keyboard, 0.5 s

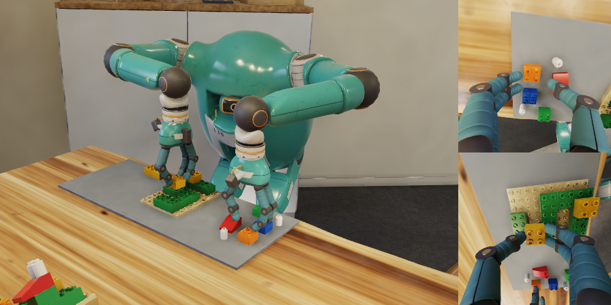R -117 470 1056, -1 100 0, 66 0 75, 26, tips 0 -21 145, 12 22 146, -12 22 146. L 52 494 904, 1 100 1, -82 0 57, 41, tips 0 30 146, 12 -28 146, -12 -28 146. Base. Camera 552, 1 36 93, 100 -3 0

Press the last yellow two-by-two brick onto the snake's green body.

R> d19 f12 w1 q3 x15 L> d2 s5 e1
